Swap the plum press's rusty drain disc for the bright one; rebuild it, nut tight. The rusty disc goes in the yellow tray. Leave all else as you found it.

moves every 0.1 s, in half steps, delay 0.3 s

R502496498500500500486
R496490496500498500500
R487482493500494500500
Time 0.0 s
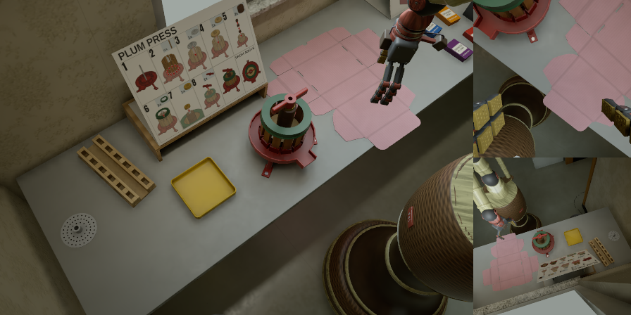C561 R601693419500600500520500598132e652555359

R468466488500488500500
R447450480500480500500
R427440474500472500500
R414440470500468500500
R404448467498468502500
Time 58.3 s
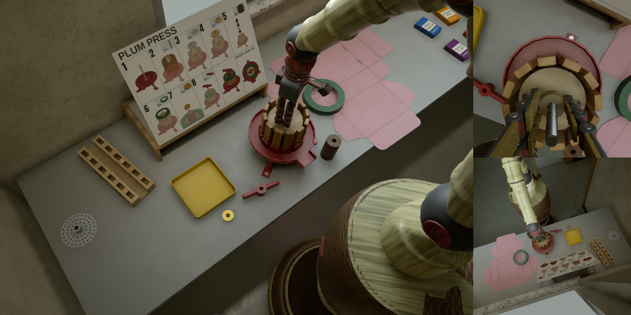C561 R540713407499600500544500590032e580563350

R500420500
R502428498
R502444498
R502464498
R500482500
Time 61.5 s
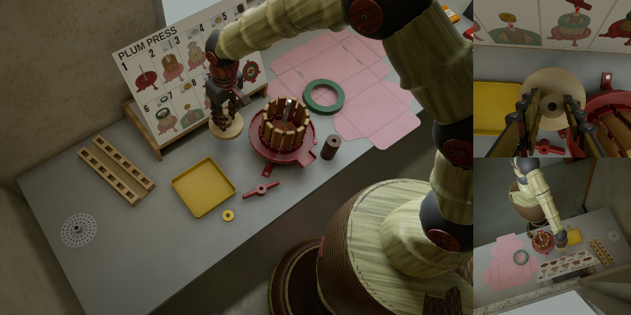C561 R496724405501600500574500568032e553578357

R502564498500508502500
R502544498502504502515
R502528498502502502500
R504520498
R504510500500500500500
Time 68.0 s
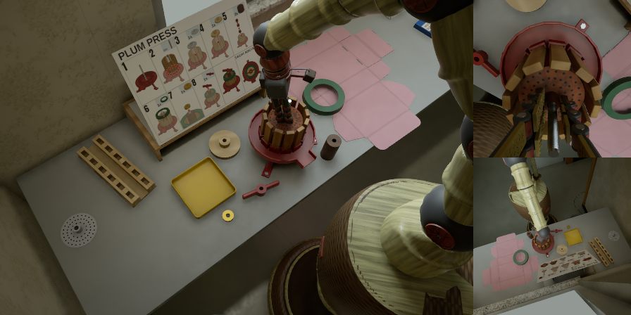C561 R540714407525597496520499598020e568571357

R500416498
R502436498
R502458498
R502480500
hold
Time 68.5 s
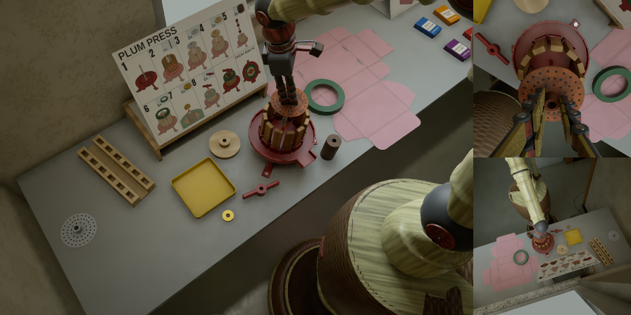C561 R539691407525597496520499598020e577561346

hold
hold
R491494491
R478494482
R456496467
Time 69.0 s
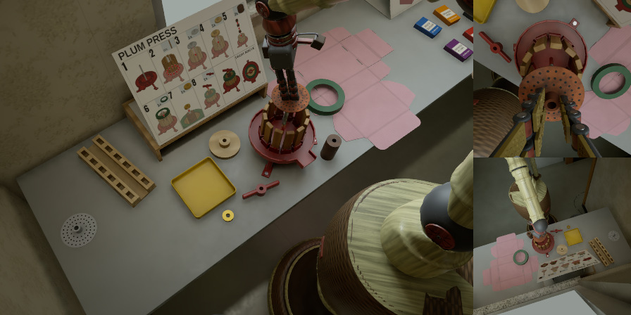C561 R540689407525597495520500598020e577560346

R436498455
R421498445498500500500
R415498439
R413502440
R415508439
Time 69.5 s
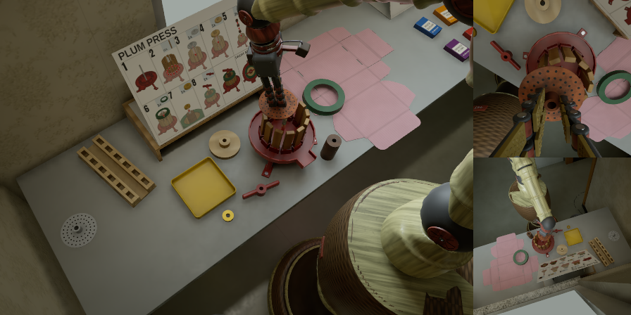C561 R526689399526597495520499598020e571561344

R417520439
R417528439
R417538443
R421546447
R430558450
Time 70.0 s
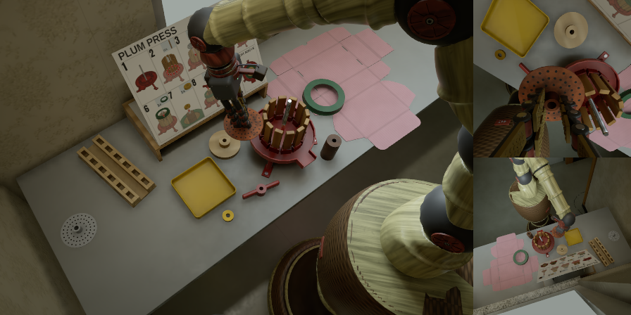C561 R503693383526596495520500598020e558566341

R436568453
R447580462
R456588469500500504500
R469590477
R480582484
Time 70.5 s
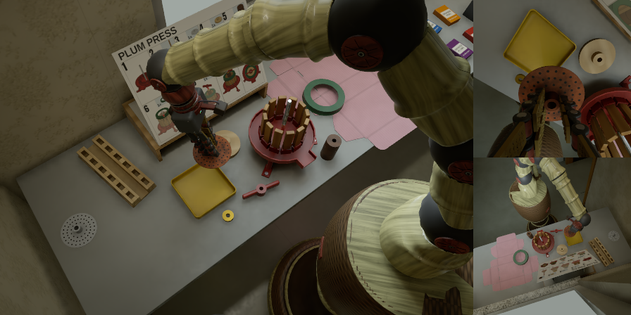C561 R485709371526596495520500598020e542577340

R489560489
R493536495
R498514498
hold
hold
